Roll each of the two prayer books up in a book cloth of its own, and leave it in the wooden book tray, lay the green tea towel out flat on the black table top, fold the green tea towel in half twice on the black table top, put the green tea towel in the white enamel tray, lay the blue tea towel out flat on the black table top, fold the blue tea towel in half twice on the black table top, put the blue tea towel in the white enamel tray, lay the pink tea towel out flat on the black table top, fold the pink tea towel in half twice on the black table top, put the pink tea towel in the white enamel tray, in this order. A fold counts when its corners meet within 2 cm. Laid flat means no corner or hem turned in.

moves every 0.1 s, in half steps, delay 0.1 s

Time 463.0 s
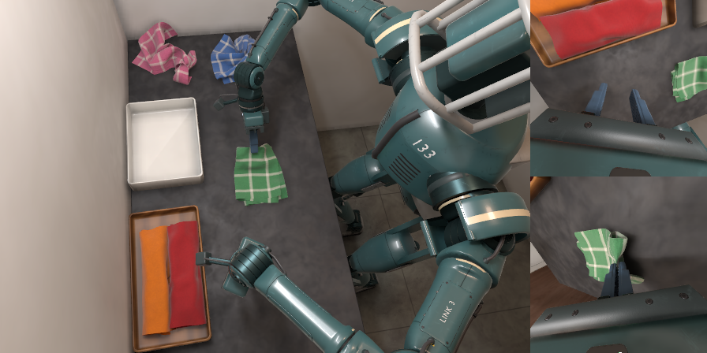C565 R507755386508585448487553584003e544689474 L499735300488597520537486592041e561663241

R498522514496502499500
R498520512496502499500
R499516510496500501500
R499512508
R499510506498500500500
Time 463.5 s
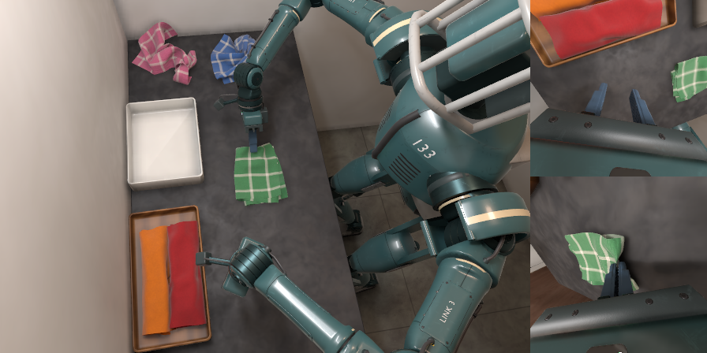C565 R507760389508583445488556582003e546691475 L499735300488597520537486592041e561663241

hold
hold
hold
R499490496504500499500
R501480492506500499500
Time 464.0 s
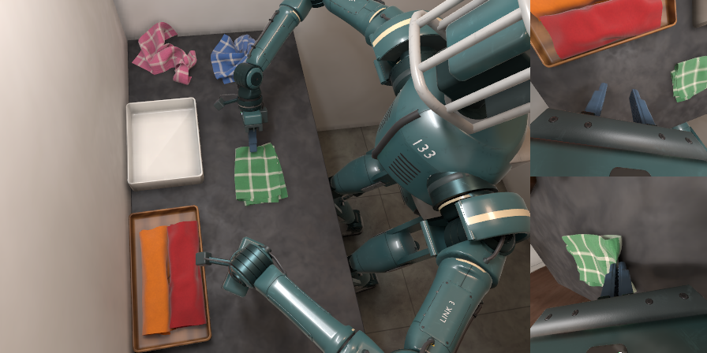C565 R507761390508583445488556582003e546691475 L499735300488597520537486592041e561663241

R500472486508500501500
R500466484510500503500
R502460482512498502500
R502458482512498500500
R502458484512500500500 L501502504502502500500
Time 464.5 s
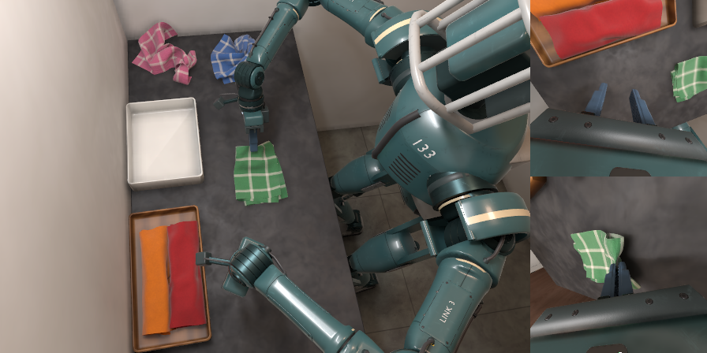C565 R507750385508588454487547588003e542688473 L499735300488597520537486592041e561663241

R500456484512500502500e478476485 L501502508504502501500
R500456484512500502500 L500504514505502503500
R500458486512500502500 L501504520507504505500
R501460490512500500500 L502506526509506507500
R499458490510498501500 L502506530511508509500
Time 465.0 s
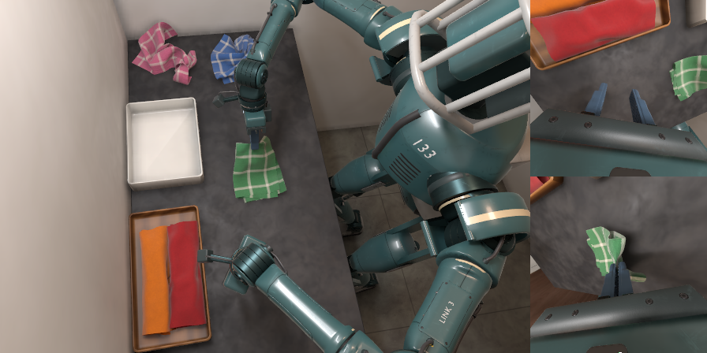C565 R508739382506593465487536592003e536682468 L499736304485596525541483589041e561665241

R497456492510498503500 L503508534513510508500
R499456492512498502500 L501508536514510510500
R499454492512496502500 L503508540514508510500
R497454492512496502500 L504508542514510512500e498512500
R495456493512496502500 L504508542516510512500e498512500
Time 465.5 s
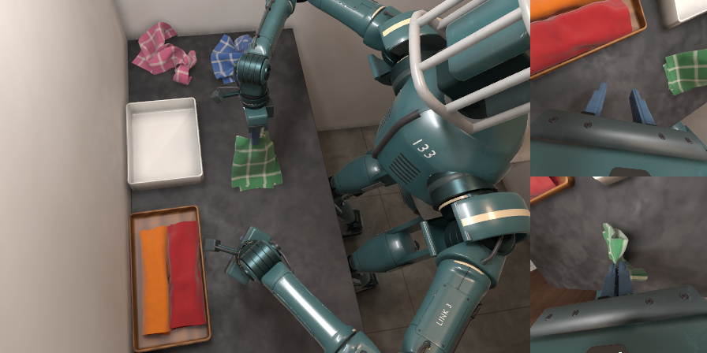C565 R507728380504596474483526595003e531676463 L500738313480591537549477584041e561669240

R497458492512496502500 L504506542516510512500
R497460494510496503500 L503506538514510512500
R495462497510496503500 L503506538514508512500
R495466497508494503500 L503504536514508512500
R497472496506492501500 L504502532512508513500
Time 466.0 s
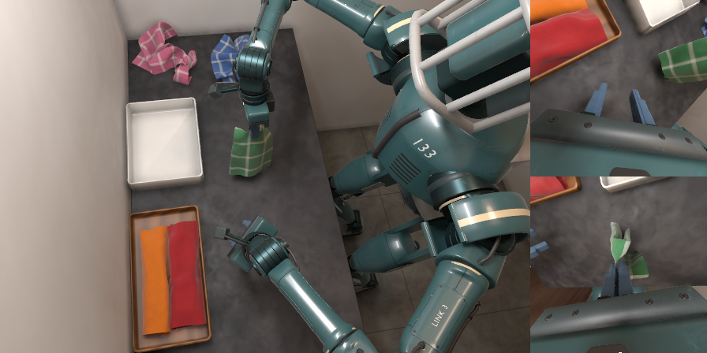C565 R506716378503599485478515596003e527670457 L500740325473581552560472575041e560673240

R496476501506492501500e497478492 L504500528512506511500
R496478501504490501500 L504500526512506511500
R496480501505486503500 L503500524510506511500
R496482503505484503500 L504498526510506511500e496504503
R497482505503480504500 L506498525509506509500
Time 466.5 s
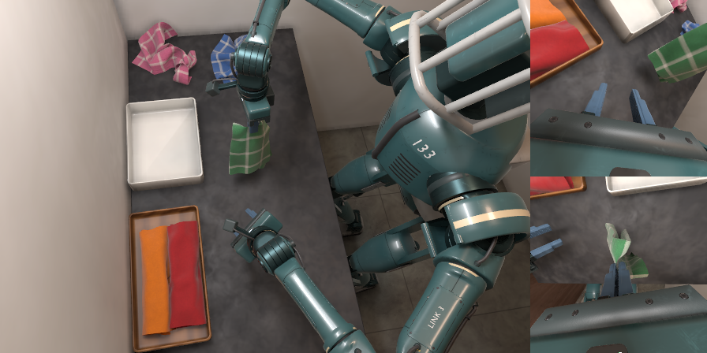C565 R505711378502599489469511594003e526665455 L501740331469573560567472569041e560676240

R495482507502476502500 L505498524509506509500
R495484507502474502500 L505498524509504509500
R495484505503472504500 L503498524508504511500
R495484507503470504500 L503496522508504511500
R495486509503470504500 L505496522510504511500
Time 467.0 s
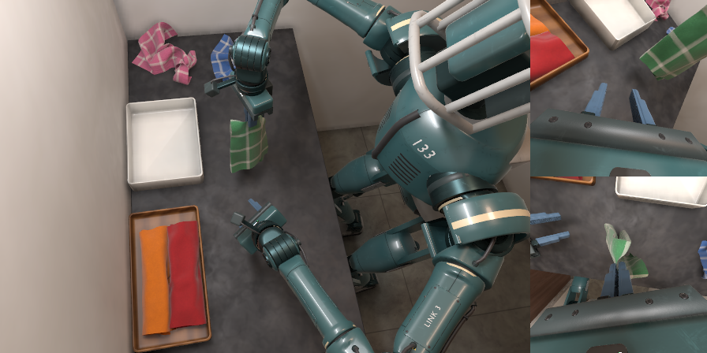C565 R504706380502600492447508585003e526664454 L503740338465565567573473563041e560679241

R495488509502468502500 L507496521509504509500
R495488509502466502500 L505496522510506511500
R495488509502464502500 L505496522510504511500
R495488509503464504500 L505496520508504511500
R495488507503466504500 L507496519508504511500
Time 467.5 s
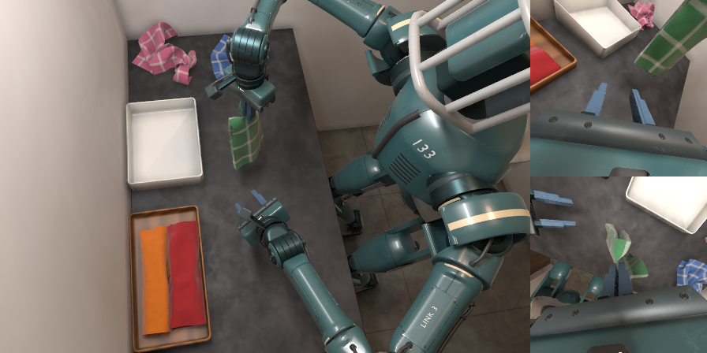C565 R503702382501600494423505564003e526664454 L504738344462556574577475558041e560684241

R495490507502466502500 L507494519510504511500
R495492507502466502500e502492502 L507496519510504511500
R497492508502468502500 L506496517510504511500
R497490508502470502500 L509494519510504513500
R495492507500470500500 L508494517510504513500
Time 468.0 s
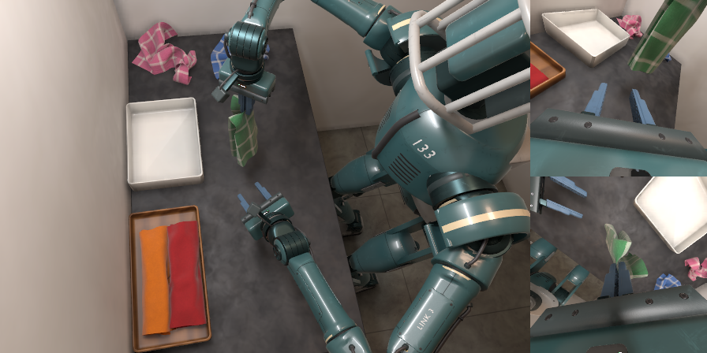C565 R502700384501600497407502537003e526663454 L506737349460545580582479553041e562692241

R495492505500470500500 L510494517510504513500
R495492505502470502500 L511492519510502515500
R497492505502468502500 L511490519512502516500
R495494505502466502500 L513490518512504516500
R495496507502466502500 L513490518512504516500
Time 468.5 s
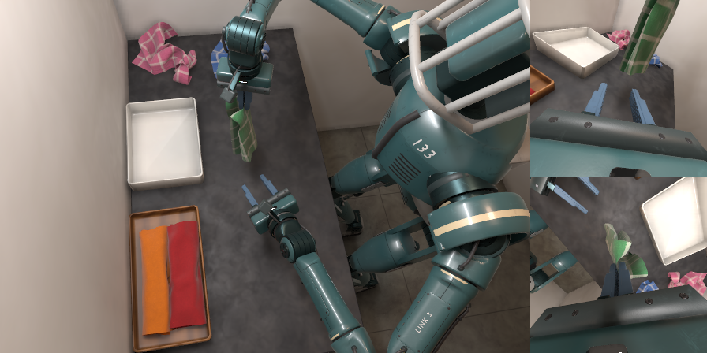C565 R500698385500600498400501508003e526663454 L509735354457531585586486549041e567704242

R495494507502466500500 L515490518510502517500
R495494505500466500500 L515488518510502517500
R494494503500468500500e505486503 L513488518512502514500
R495496505502470500500e506476503 L510490517510502513500
R497494505502472502500 L510492515510502513500
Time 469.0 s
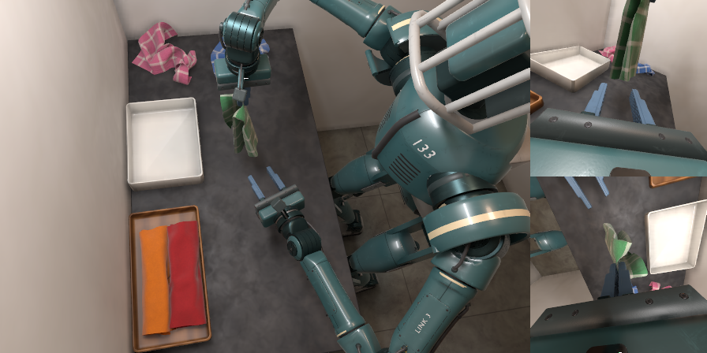C565 R499696387500600500403500474003e526661454 L512731360456514589589494545041e572715245

R499496504500474502500 L510492513508502513500
R497496505500478500500 L510492511508500511500
R497498505502482500500 L507492509507500507500
R498498500502486500500 L505498507505500505500
L503498504
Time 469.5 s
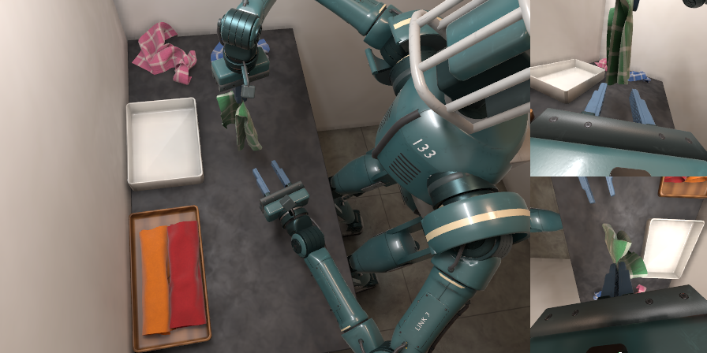C565 R498695388500600501410500456003e526661454 L514729362455504589589500545041e576721248

R500500500
hold
hold
hold
hold
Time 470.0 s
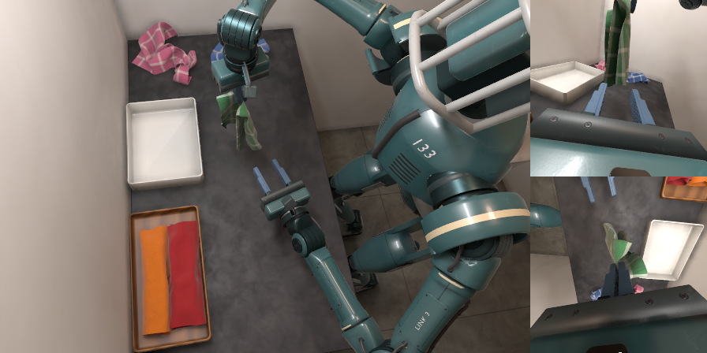C565 R498695388500600501410500456003e526661454 L515729363455504589589500545041e576722248

hold
hold
hold
L499500504
L499498510500500500497
L498498516
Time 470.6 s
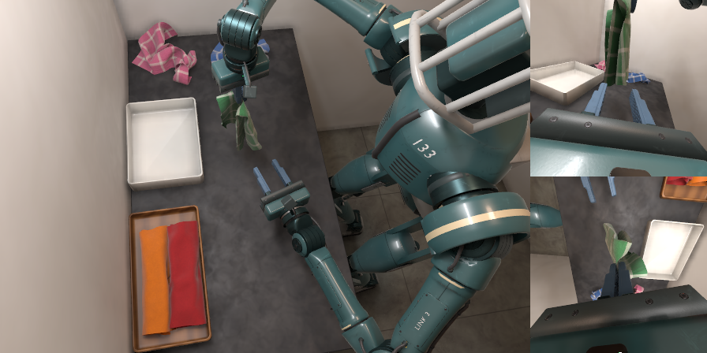C565 R498695388500600501410500456003e526661454 L515729363455504589589500545041e576722249

L498496518
L499496520
L499496520
L497498521
L497498521e497518521
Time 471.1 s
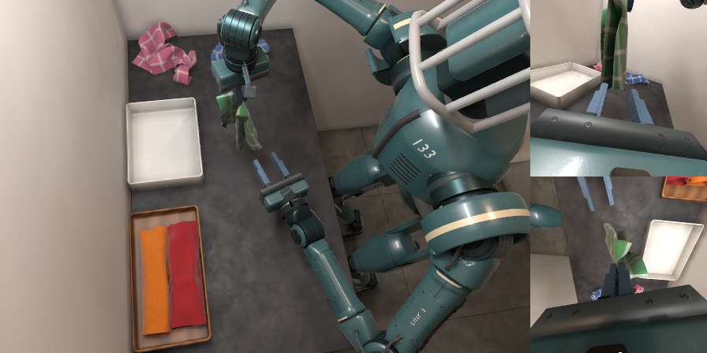C565 R498695388500600501410500456003e526661454 L514728369455504589590500545038e574726253

L497500519e499518520
L495500519e497516521
L493502521e493512521
L491502521500500500497e491510521
L491500521e491510521
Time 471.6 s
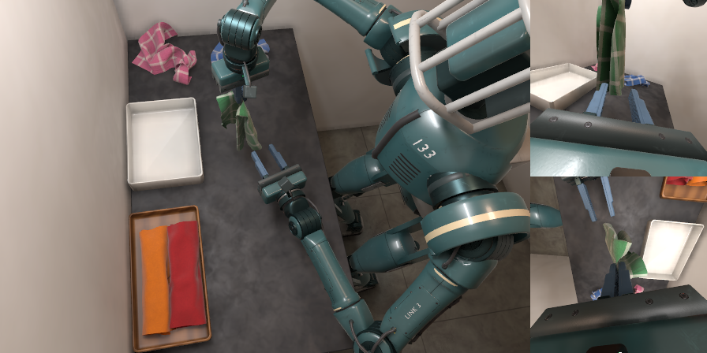C565 R498695388500600501410500456003e526661454 L513728374455504589590500545038e572730259

L491500519e491508519
L490502517e490506517
L490502514e492504513
L493500511e493502511
L497500506e497502506
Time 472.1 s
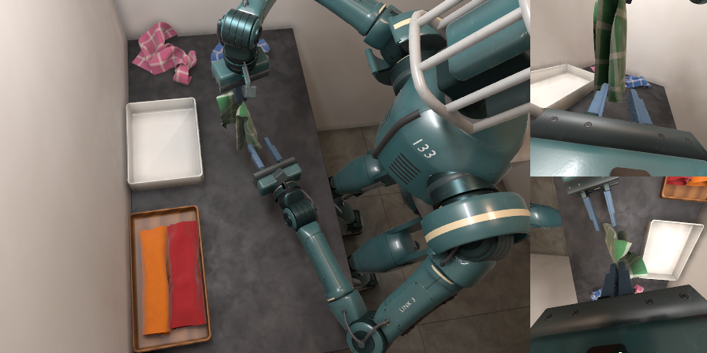C565 R498695388500600501410500456003e526661454 L510728379455504589590500545035e570731263

Le498502502
hold
hold
L500500500500500500495
hold
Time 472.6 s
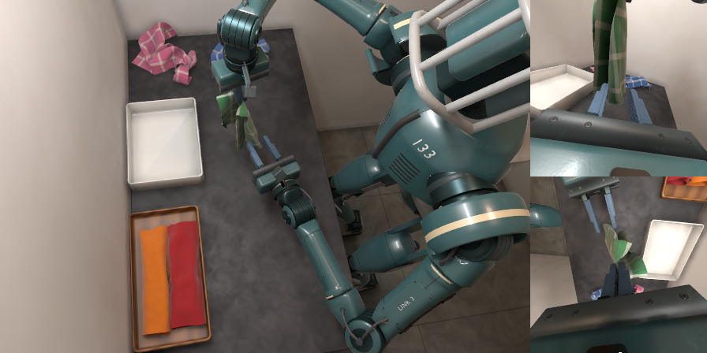C565 R498695388500600501410500456003e526661454 L510728379455504589590500545035e569731264

hold
hold
L500500500500500500494
hold
L500500500500500500490
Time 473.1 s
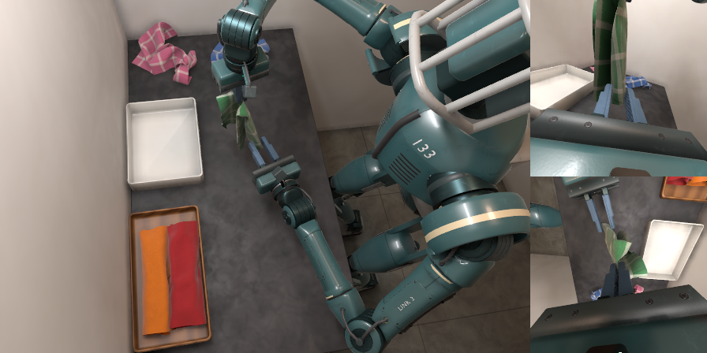C565 R498695388500600501410500456003e526661454 L510728379455504589590500545024e569731264

L500500500500500500490
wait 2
L500500500500500500495
hold
L500500500500500500495
hold
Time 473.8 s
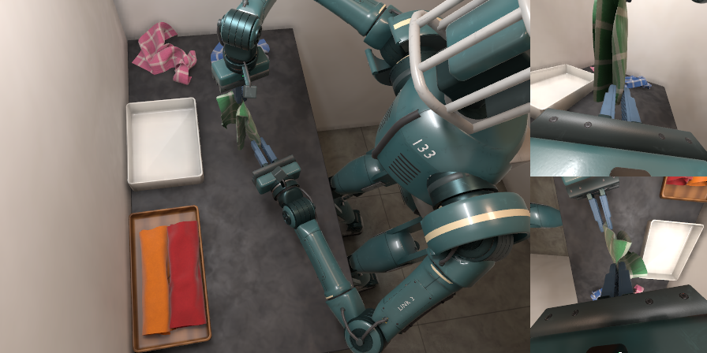C565 R498695388500600501410500456003e526661454 L510728379455504589590500545011e569731264

L500500500500500500494
hold
hold
hold
L500500500500500500495
L500500500500500500495
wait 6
R500500500498500500500 L497498494495502497500
R500502498 L494496489489504493500
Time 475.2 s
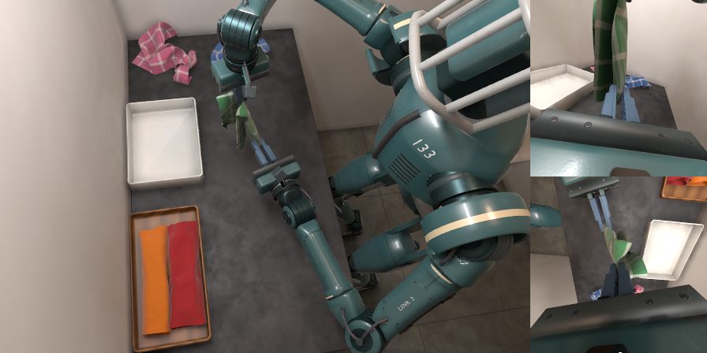C565 R498695388500600501410500456003e526661454 L510728379456504590590500544009e569730263

L494496483483504490500
R501504496498498498500 L495496478478504487500
R501504496 L493494477476506485500e464440475
R499504496498500500500 L491496477474506485500e460430475
R501504496496500501500 L493494475474508485500e459420477
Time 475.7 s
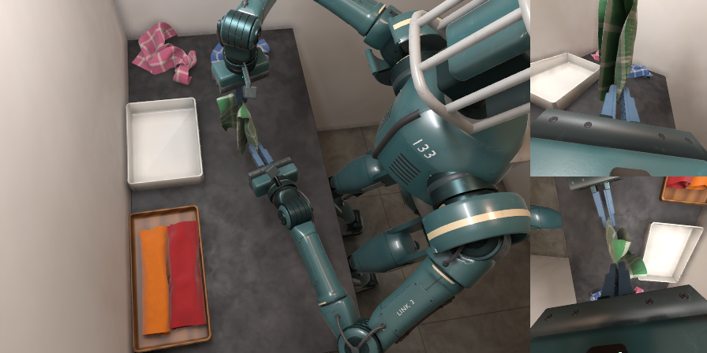C565 R498696387500600499411499455003e526661454 L508727374462528588592498540009e559715256

R501506496 L492492471474508483500e461418481
R501504496496500499500 L492492471472506484500e466424488
R499504496 L492494471472506484500
R500502498496500501500 L492492473474506485500
R502504498496500501500 L493492475476506487500
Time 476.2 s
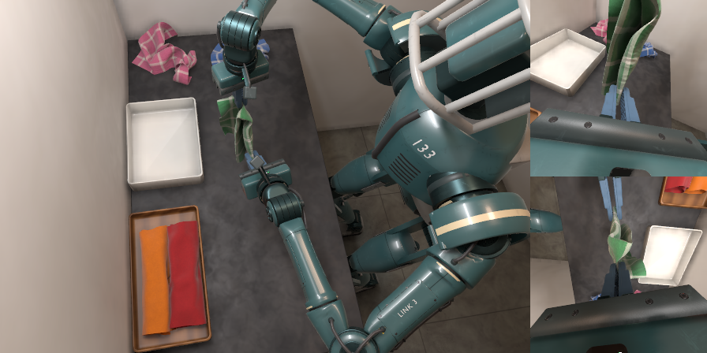C565 R498697386501600496410499455003e526663455 L506726366473553581593494536009e551697253

R502502498496500499500 L495490476478506489500
L495490476481504493500
R500500498496500499500 L495486476481502495500
R500500498 L497482478483502496500
R500498500494500501500 L497476478483502496500
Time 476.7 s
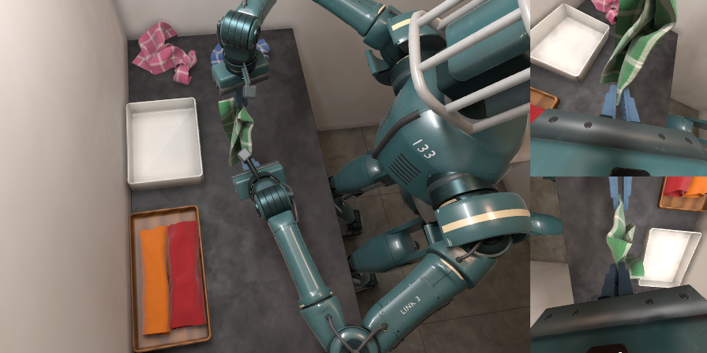C565 R499698385501600492410498456003e527664456 L504723360481569570594493533009e548688254

R500498500494502499500 L497472476483500496500
R500498500494502499500 L497466478483500496500
R500498498494502499500 L499462480485502496500
R500496498494504499500 L499458480486502498500
R500496500494504499500 L497456480486500498500
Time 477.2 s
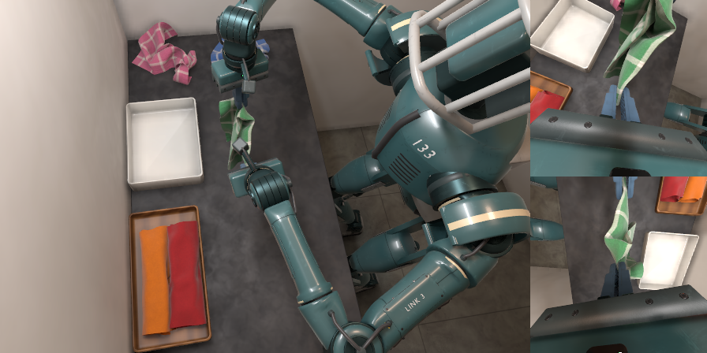C565 R499697385502599486410496457003e528665458 L504714354484579559594494533009e547678254

R500498500494504499500 L498456482488500498500
R500498500494504499500 L498456486492502497500
R500498500494504499500 L497456490494502499500
R500500500494504499500 L497458492
R500500498494504497500 L497460496e499472506
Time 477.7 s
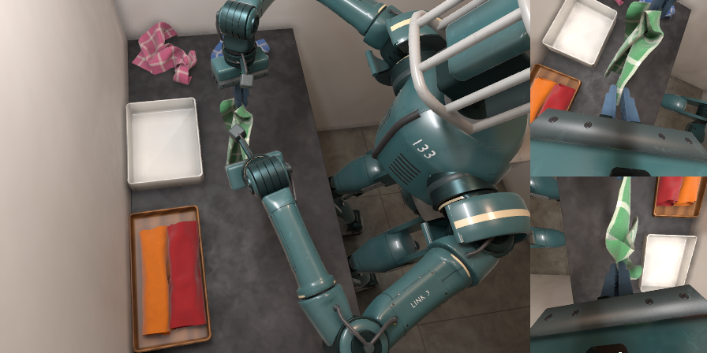C565 R499697385503598480408494461003e529666460 L503702350486584552595496532009e546670256

R502500498494504497500 L498460498
R501502496494506499500 L498458500500502502500
R501502494494506501500 L498456500
R501502494494506499500 L498456498500500502500
R501502494492506499500 L498458498500500502500
